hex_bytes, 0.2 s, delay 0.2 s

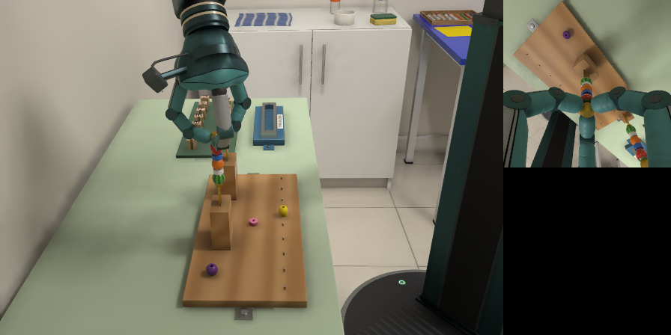R -60 318 632, 0 100 0, -31 0 95, 12, tips 0 -14 136, 12 7 136, -12 7 136. Base. Camera 504, -1 49 87, 100 3 0

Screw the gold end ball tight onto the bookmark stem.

7F9801801811801D42FFF800800800800800800800800800800800800
